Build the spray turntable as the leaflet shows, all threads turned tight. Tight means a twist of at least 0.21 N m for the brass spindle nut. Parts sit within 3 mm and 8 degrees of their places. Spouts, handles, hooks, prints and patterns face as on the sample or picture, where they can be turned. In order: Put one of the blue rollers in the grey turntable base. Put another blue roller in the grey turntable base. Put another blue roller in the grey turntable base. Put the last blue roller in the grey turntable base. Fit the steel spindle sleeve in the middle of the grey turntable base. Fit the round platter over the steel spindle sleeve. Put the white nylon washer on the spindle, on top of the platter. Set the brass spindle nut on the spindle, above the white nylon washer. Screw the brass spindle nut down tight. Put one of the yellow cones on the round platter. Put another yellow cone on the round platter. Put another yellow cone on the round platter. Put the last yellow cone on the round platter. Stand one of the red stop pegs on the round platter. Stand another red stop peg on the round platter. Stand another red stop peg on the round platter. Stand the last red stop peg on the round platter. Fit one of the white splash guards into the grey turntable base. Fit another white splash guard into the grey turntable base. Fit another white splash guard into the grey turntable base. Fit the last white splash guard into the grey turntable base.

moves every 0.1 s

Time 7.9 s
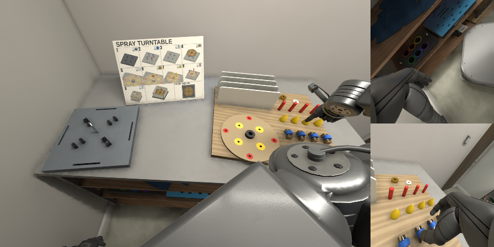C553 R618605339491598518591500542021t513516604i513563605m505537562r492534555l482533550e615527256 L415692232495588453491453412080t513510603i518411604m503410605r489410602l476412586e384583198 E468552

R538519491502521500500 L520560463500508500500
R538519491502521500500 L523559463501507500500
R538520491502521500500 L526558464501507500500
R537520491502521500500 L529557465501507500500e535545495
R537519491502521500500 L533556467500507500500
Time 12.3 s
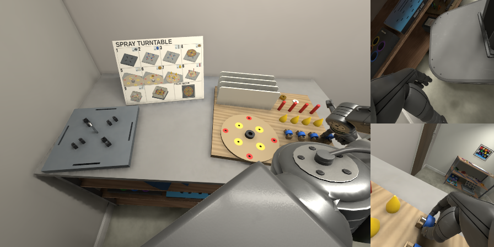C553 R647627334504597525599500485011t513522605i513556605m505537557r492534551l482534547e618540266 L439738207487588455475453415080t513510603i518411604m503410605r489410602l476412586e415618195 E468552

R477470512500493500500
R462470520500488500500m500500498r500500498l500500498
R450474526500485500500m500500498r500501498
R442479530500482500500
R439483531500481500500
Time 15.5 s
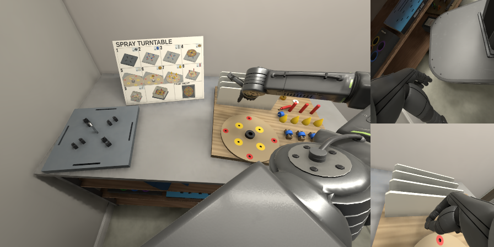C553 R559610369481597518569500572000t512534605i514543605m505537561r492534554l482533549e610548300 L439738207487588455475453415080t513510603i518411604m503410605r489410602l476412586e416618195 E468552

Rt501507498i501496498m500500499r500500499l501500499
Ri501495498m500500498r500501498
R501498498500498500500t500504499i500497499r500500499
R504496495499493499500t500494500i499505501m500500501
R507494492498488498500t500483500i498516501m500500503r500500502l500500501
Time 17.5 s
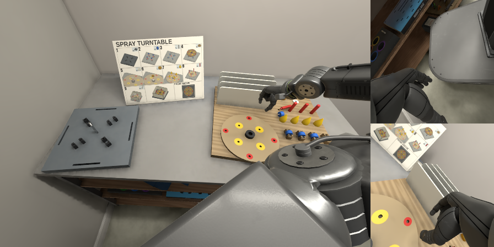C553 R582609359498600499474501597021t513516605i513563606m505537562r492534555l482533550e613526278 L439738207487588455475453415080t513510603i518411604m503410605r489410602l476412586e415618195 E468552

R522500500502476494500
R522501500503475495500
R522501500503475495500
R521502501503475495500
R520502502503475495500
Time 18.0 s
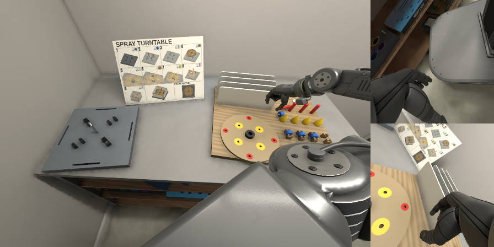C553 R590610359505600503447500585021t513516605i513563606m505537562r492534555l482533550e617535274 L439738207487588455475453415080t513510603i518411604m503410605r489410602l476412586e415618195 E468552

R521503503504475496500
R521503504504475496500
R522504504504475496500
R523505505505475496500
R523505506505475496500
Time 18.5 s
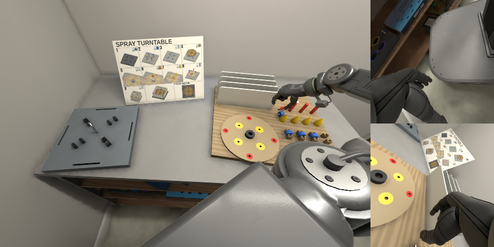C553 R600612362508599511419500558021t513516605i513563606m505537562r492534555l482533550e618546274 L439738207487588455475453415080t513510603i518411604m503410605r489410602l476412586e415618195 E468552

R523506507505475496500
R524508507505475497500
R524511508505476497500
R523514508506476497500
R521517508506478498500
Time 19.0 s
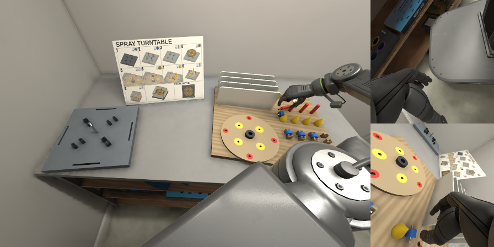C553 R609615365506598520405500530021t513516605i513563606m505537562r492534555l482533550e617553282 L439738207487588455475453415080t513510603i518411604m503410605r489410602l476412586e415618195 E468552

R516520506505481498500
R511518504503486498500
R506511502502492499500
R502505500
hold
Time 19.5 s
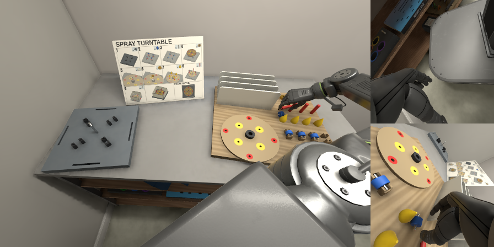C553 R614622367503597525401500512021t513516605i513563606m505537562r492534555l482533550e615557290 L439738207487588455475453415080t513510603i518411604m503410605r489410602l476412586e415618195 E468552

hold
hold
R499499498501496499500t500502500i500497500
R499500497503491499500t500504499i500495499
R499500496505485500500t500508499i501490498m500500499r499500499l500500499
R500501495506482500500t500501500i500498500m500500501r499500500l500500501
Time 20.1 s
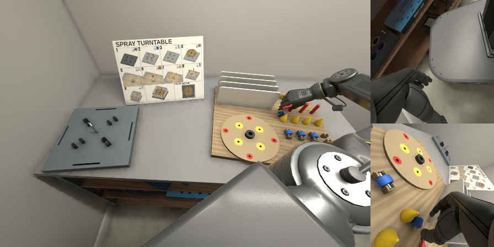C553 R613622367502596527400500506017t513518604i513559605m505537562r492534555l482533550e614557290 L439738207487588455475453415080t513510603i518411604m503410605r489410602l476412586e415618195 E468552

R500505495506482500500t500503500i500496500m500500499l500500499
R500509495505484500500t500498501i500504501m500500501r500500501l500500501
R499513497503489500500i500503500
R500516498t500498500
R499512499
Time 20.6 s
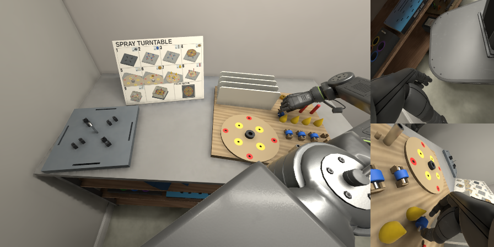C553 R613626366495594533401500484016t513519605i513559605m505537563r491534556l482533550e613558294 L439738207487588455475453415080t513510603i518411604m503410605r489410602l476412586e415618195 E468552

hold
R500502498
hold
hold
hold
hold
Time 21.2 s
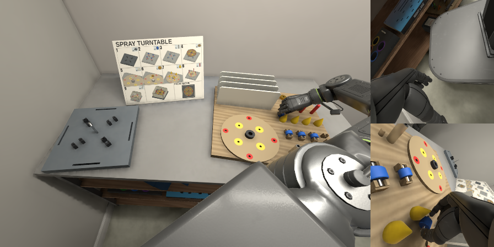C553 R613628366495594533401500484016t513519604i513560605m505537563r491534556l482533550e612559295 L439738207487588455475453415080t513510603i518411604m503410605r489410602l476412586e415618195 E468552

Rt500503500i500498500
Rt500505500i500496500
Rt500505500i500496500
Rt500504500i500495500
Rt500504500i500495500
Ri500495500
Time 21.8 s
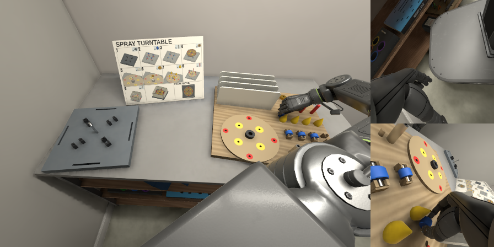C553 R613628366495594533401500484007t513525604i513554605m505537563r491534556l482533550e612559295 L439738207487588455475453415080t513510603i518411604m503410605r489410602l476412586e415618195 E468552

Rt500504500i500495500
Rt500501500i500498500
Rt500505498i501494498m500500499r500500499l500500499
Rt501510497i502490496m500500497r500500497l500500498
R499498500t501512496i502489496l501500498
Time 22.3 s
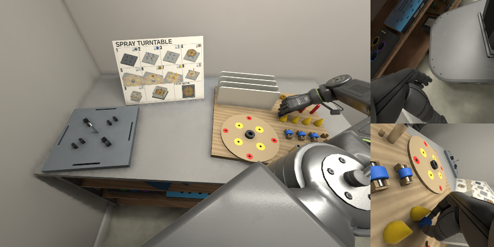C553 R613628366495594533401500484005t513526604i513551605m505537562r491534555l482533550e612559295 L439738207487588455475453415080t513510603i518411604m503410605r489410602l476412586e415618195 E468552

R499493500t501512496i502489496m500500497l501500498
R497487499m500500497r500500498l501501498
R488483497500501500500r500500498
R475481494499503500500t501511497m500500497r500500498l500500498
R458483491498505500500
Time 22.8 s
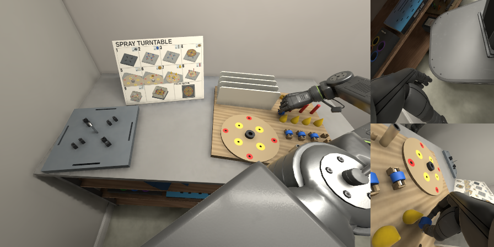C553 R611624365495594533401500484004t513527604i514551605m505537557r492534552l482534547e614558291 L439738207487588455475453415080t513510603i518411604m503410605r489410602l476412586e415618195 E468552

R444485488498507500500i501489496m500500497r500500498l500500498
R435488487497508500500
R430490487497509500500
R428492486497509500500m500501498r500501498l500501498
R428494486497509501500
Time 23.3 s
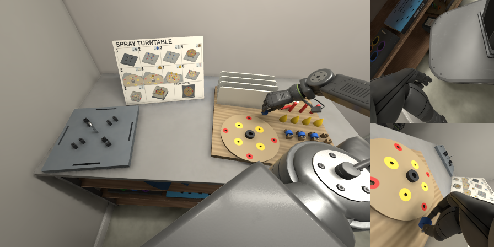C553 R589620361500595530400501495004t513527604i514550605m506537554r492534549l482534545e617554282 L439738207487588455475453415080t513510603i518411604m503410605r489410602l476412586e415618195 E468552

R428495485497508501500
R428496485497508501500
R427497485496509502500
R427497486496509502500r500501499
R427497486496509502500
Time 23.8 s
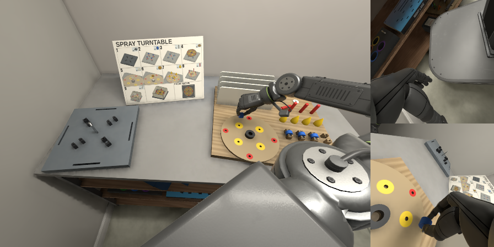C553 R557618354504597524400501509005t513527604i514550605m506538553r492535548l482535543e616549286 L439738207487588455475453415080t513510603i518411604m503410605r489410602l476412586e415618195 E468552

R428497485497508502500
R428498485497509502500
R428498485497509502500
R428498486497509502500
R428497486497509502500
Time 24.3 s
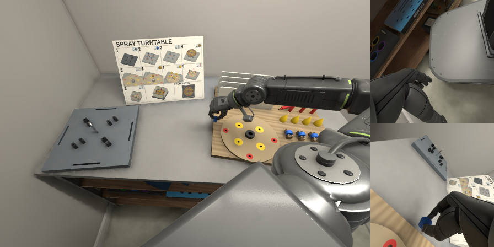C553 R528618348505598519402501521005t513527604i514550605m506538553r492536547l482535543e610551301 L439738207487588455475453415080t513510603i518411604m503410605r489410602l476412586e415618195 E468552

R429498486497509502500
R429498486497510502500e460520551
R429498486497510502500e452519551
R429497486497510502500e445516550
R429498486497509502500e440517546
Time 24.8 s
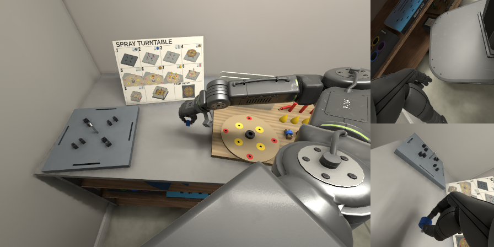C553 R500618342506599513406501533005t513527604i514550605m506538553r492536547l482535543e592559321 L439738207487588455475453415080t513510603i518411604m503410605r489410602l476412586e416618195 E468552

R430498486497509502500
R430498485497509502500
R430498485497509502500
R430499485497509503500
R430500485497509503500
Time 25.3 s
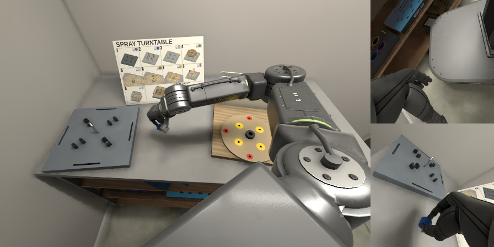C553 R471617336505600508411501545005t513527604i514550605m506538553r492536547l482535543e564567335 L440738207487588455475453415080t513510603i518411604m503410605r489410602l476412586e416619195 E468552

R430500485497509503500t502512497l500501500e426511511
R430500485498509502500
R430500485498509502500
R430500485498509502500e426503494
R431501486497509503500e428496490
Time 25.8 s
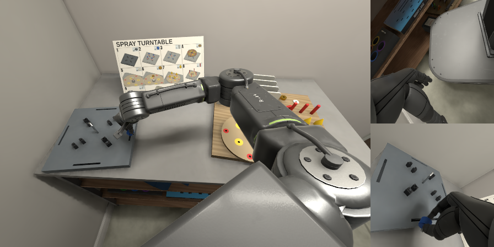C553 R443618330504600503417501556004t513527604i514551605m506538553r492536547l481535543e534571337 L440738207487588455475453415080t513510603i518411604m503410605r489410602l476412586e416618195 E468552

R434502487498508503500e434495486
R443504489498507503500e443499483
R456505491499506502500
R473504495
hold
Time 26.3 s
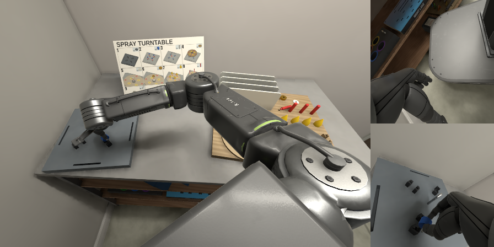C553 R421620325502600500423501563004t514527604i514551605m506538553r492536547l481535543e512570331 L440738207487589455475454415080t513510603i518411604m503410605r489410602l476412586e417619195 E468552

hold
R500499500500500501500
R501499500
hold
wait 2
R503500500
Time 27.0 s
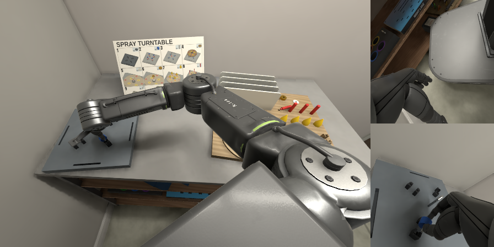C553 R419620325501600500423501564004t514527604i514551605m506538553r492536547l481535543e511571330 L440738207487589455475453415080t513510603i518411604m503410605r489410602l476412586e417619195 E468552

hold
hold
R502499500
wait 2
R501503501
R501507501499501499500
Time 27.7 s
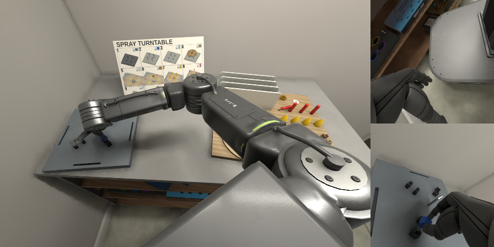C553 R420620326501600500423501564004t514527604i514551605m506538553r492536547l481535543e511571330 L440738207487589455475453415080t513510603i518411604m503410605r489410602l476412586e417619195 E468552

R501510501
R501510500
R501508500
R501506500
R502504500
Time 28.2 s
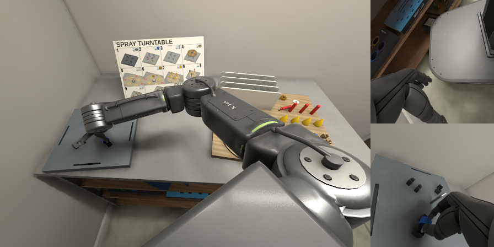C553 R420624326502600499424502564004t514527604i514551605m506538553r492536547l481535543e511573329 L440738207487589455475453415080t513510603i518411604m503410605r489410602l476412586e417619195 E468552

R502503499
R502502499
R502502499
R501502500
R501502500
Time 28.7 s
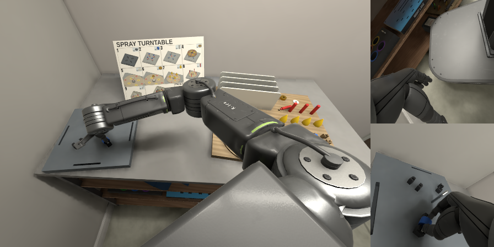C553 R420625326502600499424502564004t514527605i514551605m506538553r492536547l481535543e511574329 L440738207487589455475453415080t513510603i518411604m503410605r489410602l476412586e417619195 E468552

R501502500
hold
hold
hold
R501499500t500509497i501492498
R501498500t500503499i500497499
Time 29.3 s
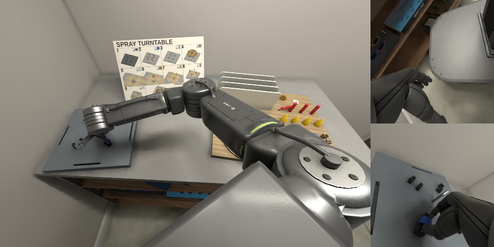C553 R420626326502600499424502564005t514527604i514551605m506538553r492536547l481535543e511574329 L440738207487589455475453415080t513510603i518411604m503410605r489410602l476412586e417619195 E468552

Rt500499500i500501500
Rt500498500
Rt500498500i500501500
R502497499t500498500i500502500
R505489500500499500500t500495500i500505500m500500501r500499501l500499501
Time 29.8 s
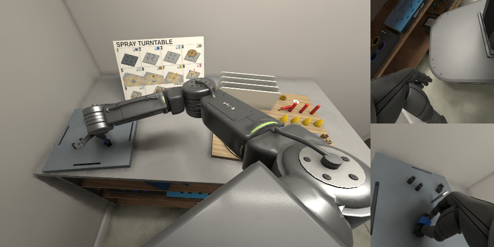C553 R420625326502600499424502564008t513524605i513553605m506538553r492536547l481535543e511574329 L440738207487589455475453415080t513510603i518411604m503410605r489410602l476412586e417619195 E468552

R512482502t500492500i500509500m500499505r500498503l500500502
R529480506501498499500m500498506r500499505l500499503
R547483509501497499500t499496500i499505500m500499506l501498505e545488519
R561487511501495499500m500500505r500500502e558488520
R569491512502495498500r500500502l500500502e566489517
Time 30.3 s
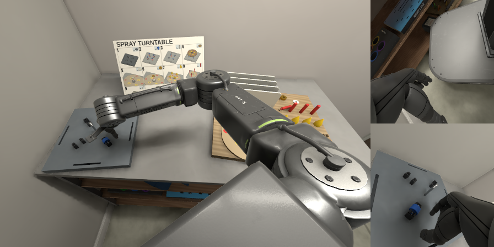C553 R432619329502600500421501562020t513517605i513562605m506536560r492534552l482533548e523570335 L440738207487589455475453415080t513510603i518411604m503410605r489410602l476412586e416618195 E468552

R572493511502494498500l500500501e570490512
R572496510502494498500r500500502l500500501e570492506
R572497510502494498500m500500501r500500502e573491501
R573498509502495498500e574490495
R573498508502495498500r500500501l500500501
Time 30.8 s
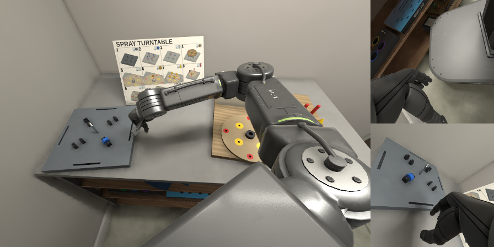C553 R460617334503600504417501555020t513516605i512562605m506536562r492534555l482533549e552566338 L440738207487588455475453415080t513510603i518411604m503410605r489410602l476412586e416618195 E468552

R573499507501495498500
R573499507501494498500
R573499506502494498500
R573499505502495498500
R572500504502495498500
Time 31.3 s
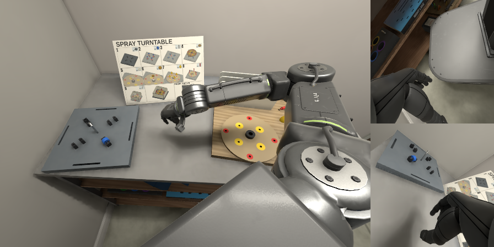C553 R489616338505600507413501549020t513516605i512562605m506536562r492534555l482533550e582561328 L440738207487588455475453415080t513510603i518411604m503410605r489410602l476412586e416618194 E468552

R572500504502495498500
R572500503502495498500
R572500502502495498500
R572500502502495499500
R572500501502495499500e540480435
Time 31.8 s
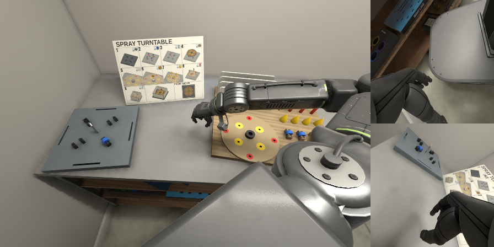C553 R519617340506599510409501542020t513516605i512562605m506536562r492534555l482533550e606554306 L439738207487588455475453415080t513510603i518411604m503410605r489410602l476412586e416618195 E468552

R572500501503495499500e531480436
R571499500503495499500e525479438
R571500499503494499500e518480442
R572500499502494499500e513484446
R572500498503495499500e509490449
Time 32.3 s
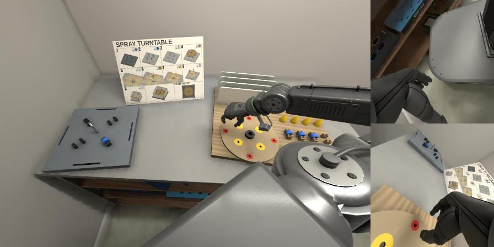C553 R545617341506599514407501536020t513516605i512562605m506536562r492534555l482533550e617546281 L439738207487588455475453415080t513510603i518411604m503410605r489410602l476412586e416619195 E468552

R572500497503495499500e507500451
R571500497503494499500e505508456
R571501496502494499500e503514461
R571501495502494499500
R570501494502494499500
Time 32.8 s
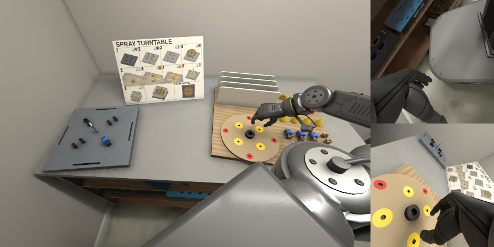C553 R577617341506598518404500529020t513516605i512562605m506536562r492534555l482533550e620548263 L439738207487588455475453415080t513510603i518411604m503410605r489410602l476412586e415618195 E468552

R570501493503494499500
R570501493503494499500
R571501493502495499500
R571502492502495499500
R571502492502495498500
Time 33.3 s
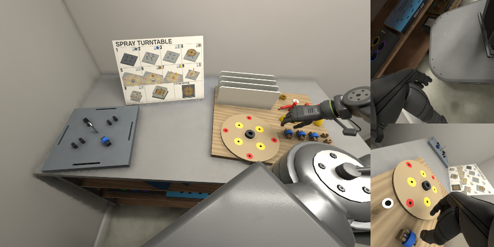C553 R606618339504597522402499522020t513516605i512562605m506536562r492534555l482533550e619555257 L439737207487589455475453415080t513510603i518411604m503410605r489410602l476412586e415618195 E468552

R570503491502495498500e501505513
R567504491502495498500e501502518
R558505491502495498500e501499521
R546505493e501500521
R528503496e501500516
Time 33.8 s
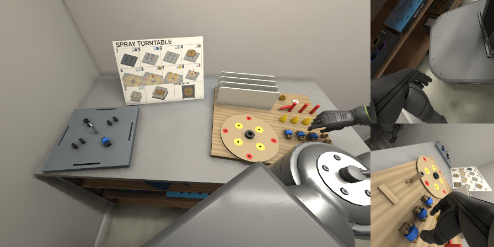C553 R630620336503597525401499516020t513516605i512562605m506536562r492534555l482533550e619557263 L439738207487588455475453415080t513510603i518411604m503410605r489410602l476412586e415619195 E468552

R514501498e500498509
R504500500500499499500
hold
hold
hold
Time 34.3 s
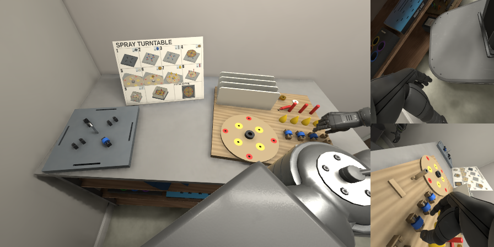C553 R636621335504597526401500514020t513516605i512562605m506536562r492534555l482533550e619557265 L439738207487588455475453415080t513510603i518411604m503410605r489410602l476412586e416619195 E468552

R498509500
R498518500
R498524500
R498524500
R498517500
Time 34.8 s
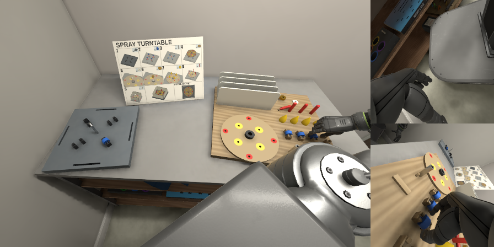C553 R635628336503597526401500514020t513516605i512562605m506536562r492534555l482533550e619561267 L439738207487588455475453415080t513510603i518411604m503410605r489410602l476412586e416619195 E468552

hold
hold
hold
hold
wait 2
R498499499
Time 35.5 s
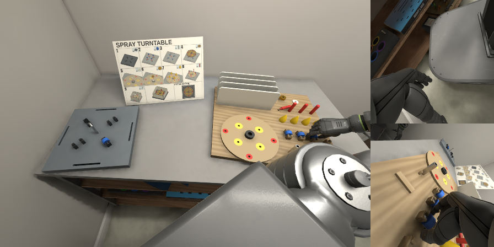C553 R635631336504597526401500514020t513516605i512562605m506536562r492534555l482533550e619562267 L439738207487588455475453415080t513510603i518411604m503410605r489410602l476412586e416619195 E468552

R497499499
hold
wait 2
Rt500503500i500497500
Rt500505500i500495500
Rt500505500i500495500
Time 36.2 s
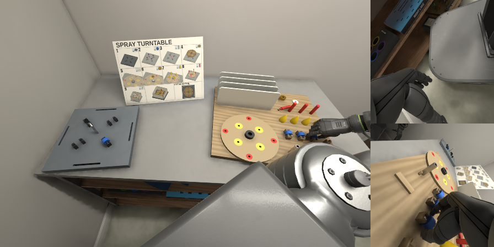C553 R635631335504597526401500514017t513519605i513560605m506536562r492534555l482533550e619562267 L439738207487588455475453415080t513510603i518411604m503410605r489410602l476412586e416619195 E468552

Rt500505500i500494500
Rt500505500i500494500
Rt500501500i500498500
Rt500506498i501494498m500500499l501500499
Rt501511497i502490497m500500497r500500498l501500498
